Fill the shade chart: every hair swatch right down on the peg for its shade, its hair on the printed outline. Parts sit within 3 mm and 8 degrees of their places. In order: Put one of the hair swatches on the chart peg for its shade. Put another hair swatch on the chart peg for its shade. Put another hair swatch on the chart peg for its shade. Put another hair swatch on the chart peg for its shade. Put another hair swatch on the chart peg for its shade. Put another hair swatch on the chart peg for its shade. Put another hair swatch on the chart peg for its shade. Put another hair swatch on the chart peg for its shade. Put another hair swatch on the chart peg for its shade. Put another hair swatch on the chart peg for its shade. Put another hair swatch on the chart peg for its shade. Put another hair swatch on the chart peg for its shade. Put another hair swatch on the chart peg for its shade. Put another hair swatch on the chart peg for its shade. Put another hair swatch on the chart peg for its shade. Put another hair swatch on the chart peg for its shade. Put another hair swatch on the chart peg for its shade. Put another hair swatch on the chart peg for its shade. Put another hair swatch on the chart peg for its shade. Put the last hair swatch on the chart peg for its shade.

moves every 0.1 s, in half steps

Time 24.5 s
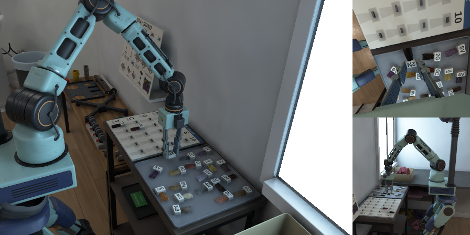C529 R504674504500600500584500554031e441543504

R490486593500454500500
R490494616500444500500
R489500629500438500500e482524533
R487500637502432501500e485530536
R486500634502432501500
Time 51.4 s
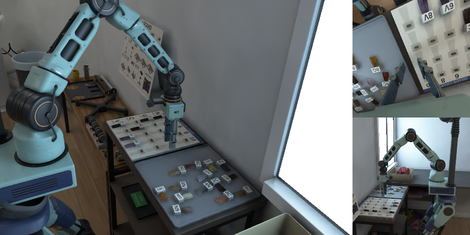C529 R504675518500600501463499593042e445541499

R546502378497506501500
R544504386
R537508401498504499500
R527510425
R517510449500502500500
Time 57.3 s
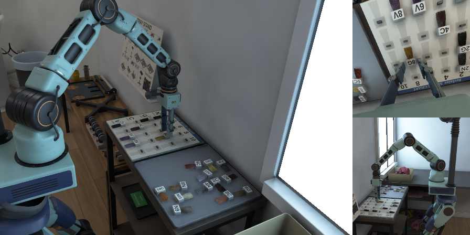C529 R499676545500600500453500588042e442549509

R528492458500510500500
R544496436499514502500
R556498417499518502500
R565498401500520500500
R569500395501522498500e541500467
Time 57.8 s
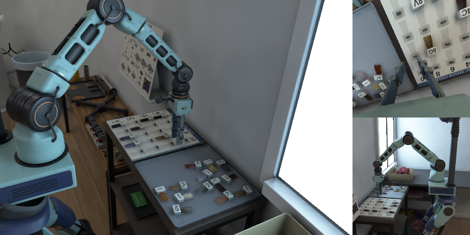C529 R512675527500600500465500594042e450547502

R572502389500524500500
R567506398500522500500
R558506413500518500500
R544508431498514499500
R529510457498510499500
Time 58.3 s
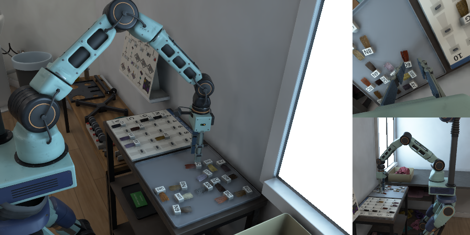C529 R529676502500600500483500599042e462550493

R515510479
R506506490
hold
hold
hold
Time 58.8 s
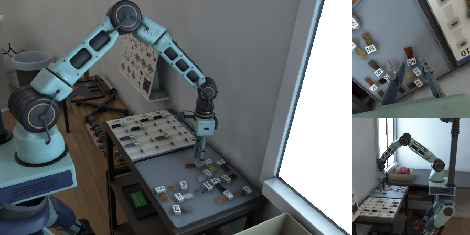C529 R531677499500600500485500599042e464551492

hold
R500510500
R500520500
R502522501
R501516503503500499460
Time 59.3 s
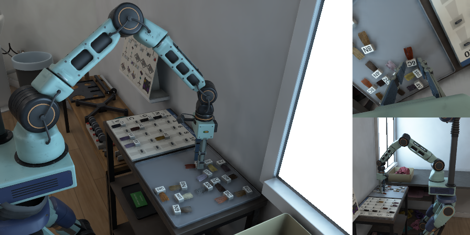C529 R531681499500600500485500599042e465553493

R499512502503500499460
R498506499500500500460
hold
hold
hold
hold
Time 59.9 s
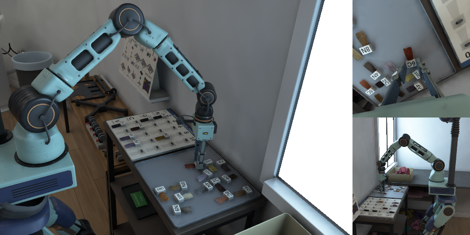C529 R531682499500600500485500599031e466553492

R500482500
R499464502
R488460512500498500500
R473470526500496500500
R453478546500492500500
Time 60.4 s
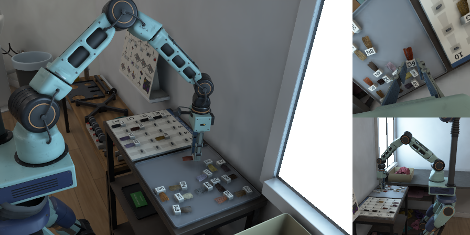C529 R527674503501600501483500599031e461548492

R438486563500488500500e450478528
R423492577499486502500
R412498587499484502500
R410500590500482500500
R410502590500482500500
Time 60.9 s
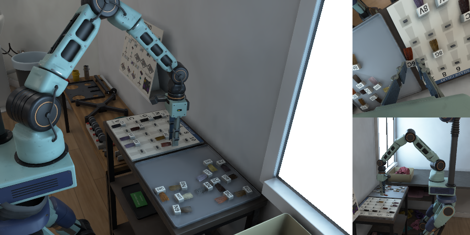C529 R504673525501600500468500595031e446542500

R410502590499482502500
R411504588499484502500
R418504581502486501500
R427506570502486501500
R444508553502490501500
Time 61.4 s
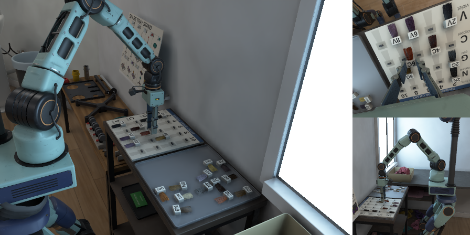C529 R481674546500600500455500589031e433542506

R464508536500494500500e476510520
R478508524502496501500
R487508513502496501500
hold
R500502500500500500500
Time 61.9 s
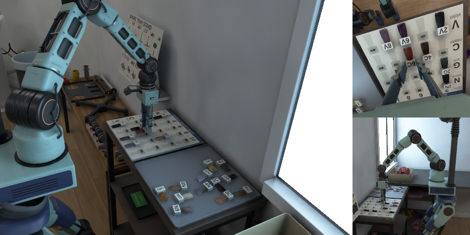C529 R477676550500600501453499588031e429543509

R500500500
hold
hold
R500506500
R500514500500498500500
R500516500
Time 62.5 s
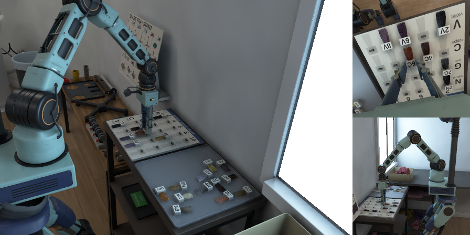C529 R477678550500600500452500588031e430544510

R500514500
R498514499
R500512500
R500508500
hold
hold
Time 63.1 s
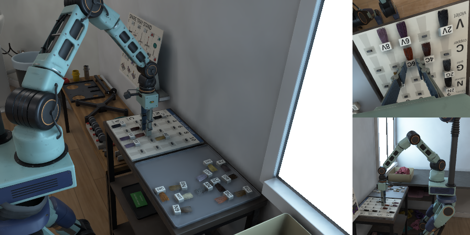C529 R477680550500600501452499588031e431545511

R500504500500500500511
hold
hold
hold
R500490500
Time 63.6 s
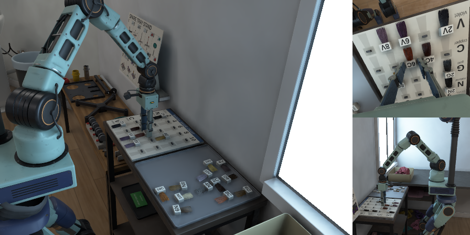C529 R477680550500600501452499588042e431546511

R500472500
R508468495500500500489
R523478486
R547490470499500497500
R569496456
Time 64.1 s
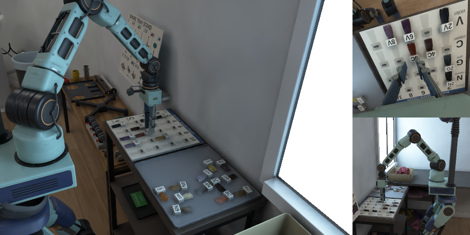C529 R482675547501600501452500588031e432543508

R587498443501500498500
R603500432501498498500
R610500427502498497500
R614498424
R614498424502500497500
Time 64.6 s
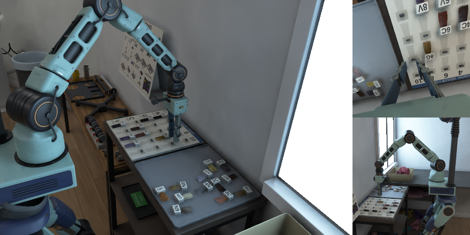C529 R510674529502600502451500587031e449545501

R614500424e562526472
R612502423500500496500
R614502424500498496500
R604504430
R592506437502500497500
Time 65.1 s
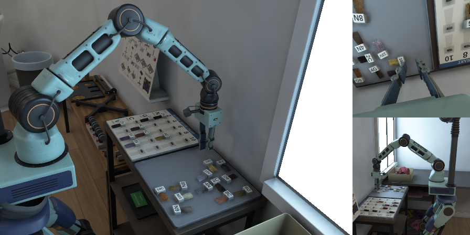C529 R540675510504600502450500587031e467554492

R569510456
R545510472500500496500
R527510483
hold
R501500498
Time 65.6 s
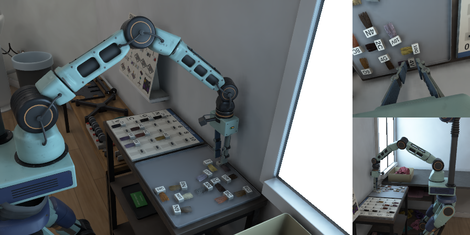C529 R552677503506600503450500587031e474560488

hold
hold
hold
R500512500
R501522503
R501522503
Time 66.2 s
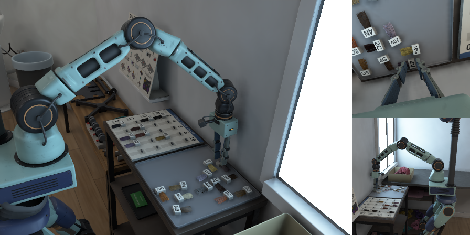C529 R552679503506600503450500587031e475561488

R500514500
hold
hold
hold
R500500500500500500469
hold
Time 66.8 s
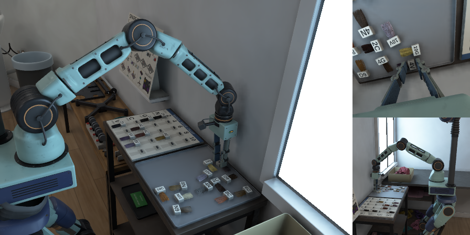C529 R552681503506600503450500587031e476562488

hold
hold
hold
hold
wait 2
R500480500
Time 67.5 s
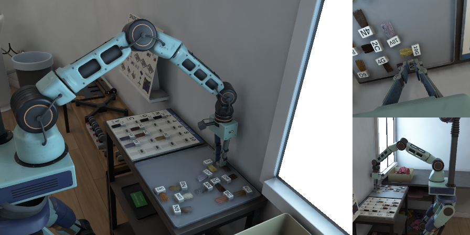C529 R552681503506600503450500587020e476562488

R496462502
R485458509500506500500
R468470518500514500500
R448480531500526500500
R427486542499536502500
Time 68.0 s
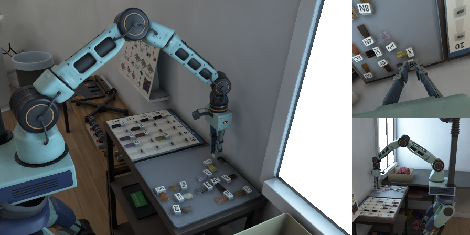C529 R545673506507600503460500592020e468554490

R409494552499542502500e431468552
R398498560499548502500
R394500562499550502500
R391500563499552502500
R393502561499552502500
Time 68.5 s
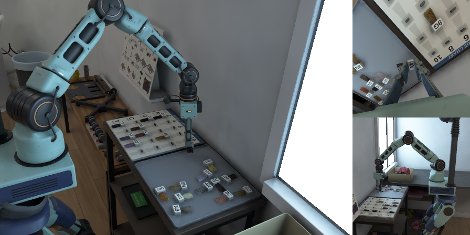C529 R518672521508600500504500600020e447546503

R391502563499552502500
R393502561499550502500
R393500561499550502500
R391500563499552502500e408506535
R394500562500552500500
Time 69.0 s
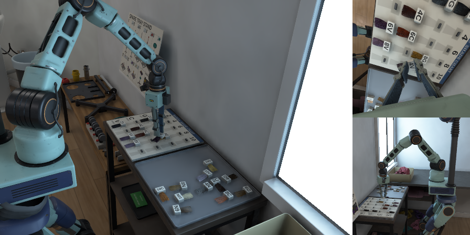C529 R488672537506600497550500587020e423544512

R393504561500552500500
R395504560499550502500
R406506555499546502500
R416508549500542500500
R436510536500532500500
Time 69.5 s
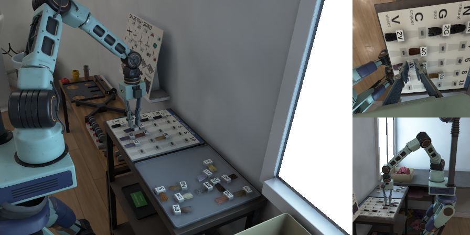C529 R461673552505600494582500557020e402548517

R454508526500522500500
R475508515499512502500
R486508508499506502500
R493506503
hold
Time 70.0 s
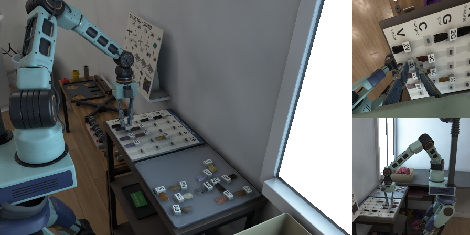C529 R454675556503600493588500547020e398551518

hold
hold
hold
R499506502503502499500
R499512502
R500514500500500500500
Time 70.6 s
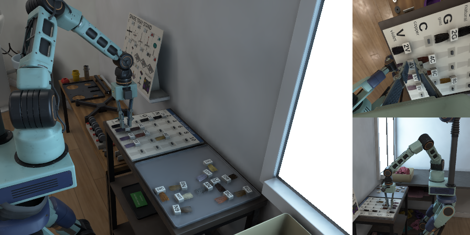C529 R454677556503600494589500546020e398551518

R502512501
R502512501
R500512500
R500510500
hold
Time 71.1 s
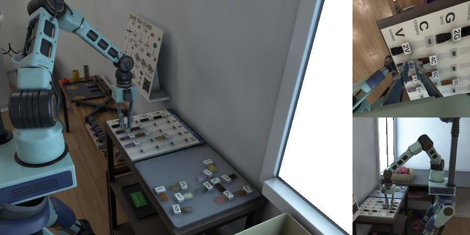C529 R454679556503600494588500547020e398552520

hold
R500502500500500500511
hold
hold
hold
hold
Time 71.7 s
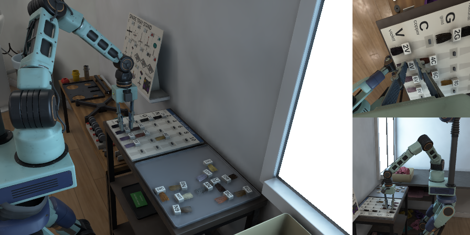C529 R454679556503600494588500547031e398552520

hold
R500490500
R500472500
R506470494500496500511e495486490
R519482484500488500500
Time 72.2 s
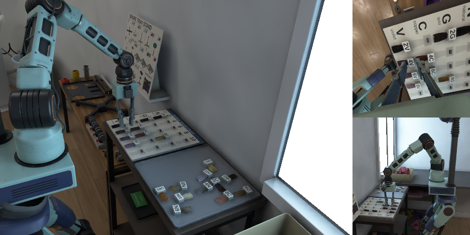C529 R455674555504600494587500549034e398550518

R538496469502478501500
R558500451502466501500
R574500437502454501500
R587500427502446501500
R595500422502444501500
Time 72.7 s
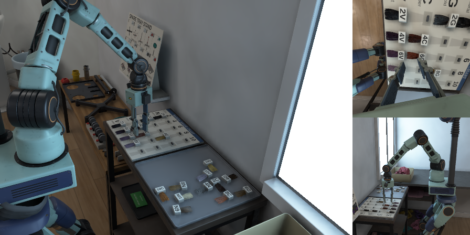C529 R474675540504600497562500578042e413544513

R597498418502442501500
R597498418501440503500
R597498418501440503500e588492460
R598500417502440501500e587498457
R594500419502442501500
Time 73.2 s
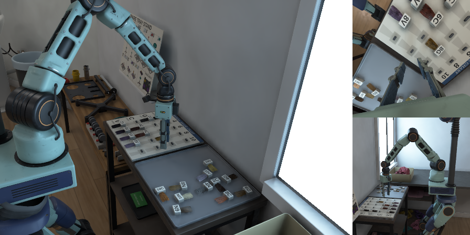C529 R500674518503600500511500599042e437541503

R597498418502442501500
R595500417499442502500
R596500416499440502500
R594504419499442502500
R588504425500446500500
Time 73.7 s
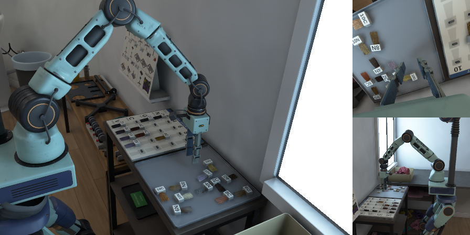C529 R527675497500600500458500591042e460545489

R577508432500452500500
R559510449500464500500
R540514466500476500500
R520512482498486499500
R508504495
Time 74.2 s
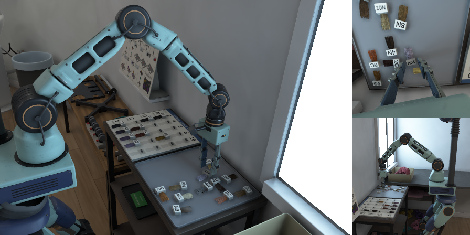C529 R539678487499600500436500577042e472551480

hold
R500500500
hold
hold
R500510500
R502518501
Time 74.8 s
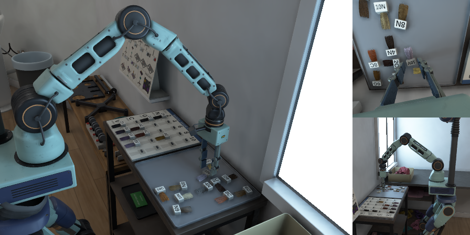C529 R539679487500600500436500577042e472551481

R502522501
R500518500503500499460e504510505
R498512499503500499460e502506504
R500504500500500500460e502502501
hold
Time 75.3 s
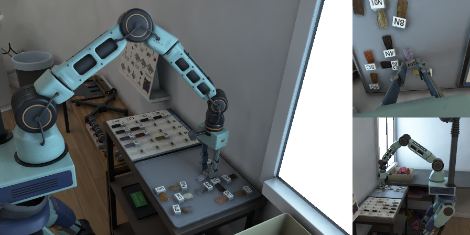C529 R539682487500600500436500577032e473553482

R500502500
hold
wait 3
R500482500
R497464501
R484458507
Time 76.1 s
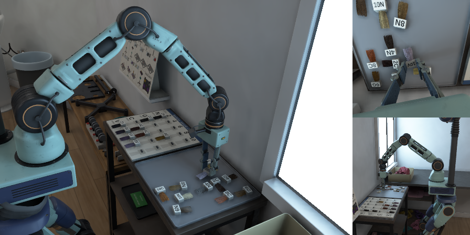C529 R539678487500600501436500577031e472551481

R467466515500502500500
R446478528500506500500
R425486539499506502500
R408492547499508502500
R395498553499510502500
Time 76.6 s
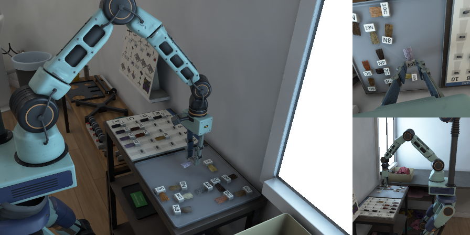C529 R522673495501600501440500580031e459541484

R388500556499510502500
R388500556499510502500
R389502554499510502500e433476525
R393504552502508501500e437480522
R403506548502508501500e445484518
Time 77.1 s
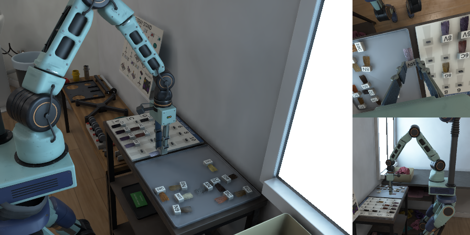C529 R492673509501600500448500586031e441533490

R416506542499508502500
R435508533499506502500
R455508524501504503500
R473508514
R486508508
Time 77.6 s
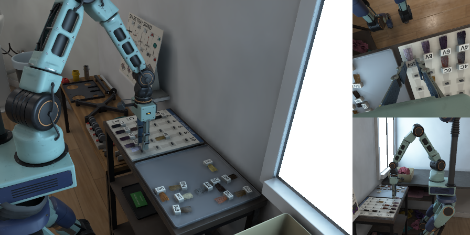C529 R476675516500600500453500588031e433532493

hold
R497502501
hold
R500500500
R502498501500502500500
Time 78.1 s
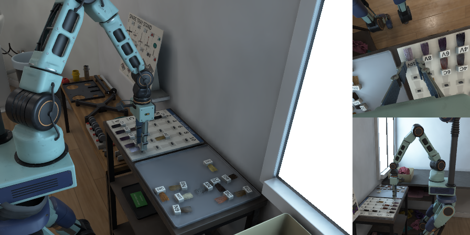C529 R475676517500600500452500588031e433532494

hold
R500500500
hold
hold
R500508500
R499514497500502500500
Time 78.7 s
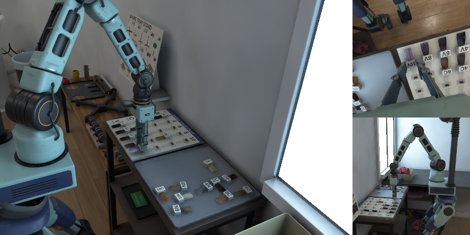C529 R475677517500600500453500588031e433532494

R501516498
R501514498
R500512500
R499510502
R500508500
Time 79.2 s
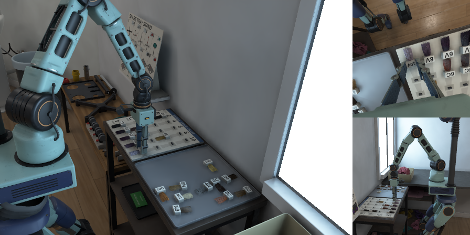C529 R475680516500600500454500589031e435534496

hold
hold
R500504500500500500511
hold
hold
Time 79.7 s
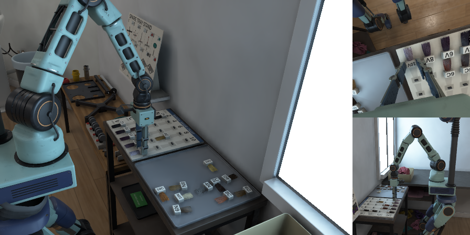C529 R475680516500600501454499589042e435534495

hold
R500490500
R500472500
R508466498500494500500
R525478494500484500500
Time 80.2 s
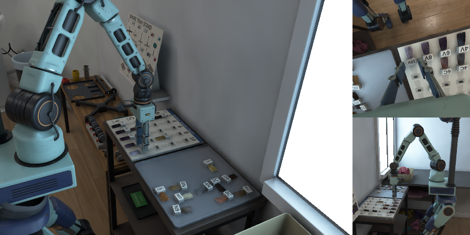C529 R476675516500600501451499587043e433532493

R549490488500468500500
R571496483498450499500
R592496479500434500500
R609498475500424500500
R620500472500416500500
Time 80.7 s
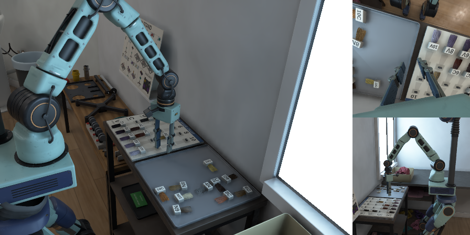C529 R500674511499600500412500547043e447535488

R619500474501416498500
R620500472501416498500
R621502471501416498500
R612506474501422498500e565546470
R595508478501432498500
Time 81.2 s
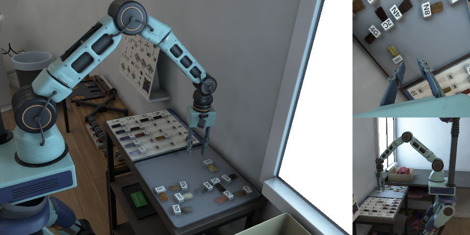C529 R531675505499600500404499473043e468547479

R573510484499446497500
R549512488499464497500
R526512495501480498500
R510506499
hold
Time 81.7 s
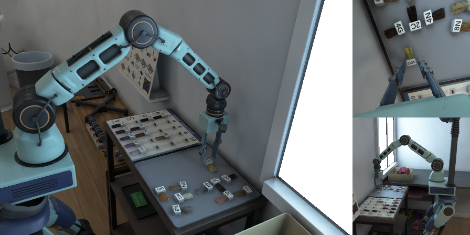C529 R541678503499600500413500450043e476554476

hold
hold
hold
R501510503
R500520504
R501522503
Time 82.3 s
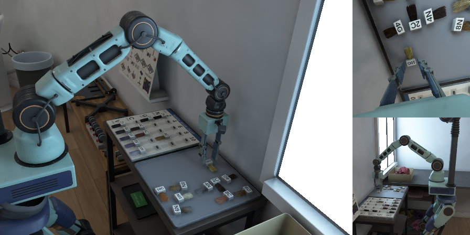C529 R540680504500600500413500451043e477555477

R502516501501500498460
R500512500501500498460
R498506499500500500460
R500502500500500500464
hold
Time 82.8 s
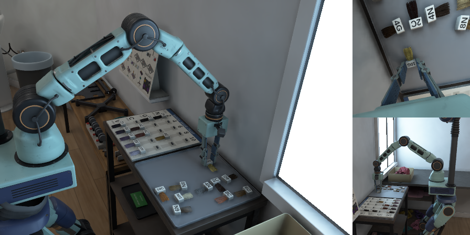C529 R541682504500600500413500451031e477556477

hold
hold
hold
R500482500
R497462501
R491458506500510500500
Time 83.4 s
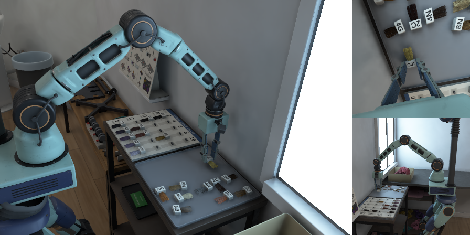C529 R540677504501600501413501452031e476554476

R482466515499524502500
R470478526499540502500
R459484536500554500500
R448492543500568500500
R444498550499574502500
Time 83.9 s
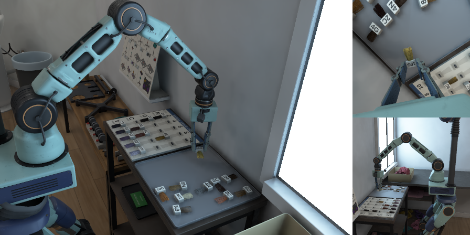C529 R530672512501600501400501498031e468548482

R440502552499580502500
R440500552500580500500e451490554
R440502552500580500500
R441504551499578502500
R446506547499574502500
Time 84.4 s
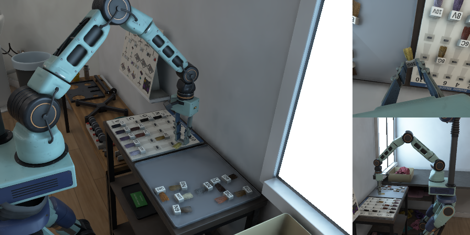C529 R513673526500600500425500567031e455545496

R454506540500562500500
R466508529500546500500
R476508520500532500500
R485508512502520501500
R493508507502512501500
